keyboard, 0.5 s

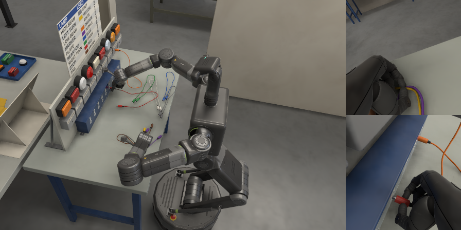R -310 1265 1380, -41 90 -13, 16 21 96, 1, tips 18 35 105, 19 57 107, 6 46 63, -10 43 56, -22 42 51. L -151 1303 764, -34 94 3, 11 0 99, 0, tips 18 -38 106, 19 -51 108, 7 -45 62, -10 -43 56, -22 -42 51. Base. Camera 1299, 6 73 68, 100 -8 0

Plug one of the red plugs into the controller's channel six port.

R> a4 r3 s1 e4 l1 x1 thumb 1 2 -2 index 1 -2 -2
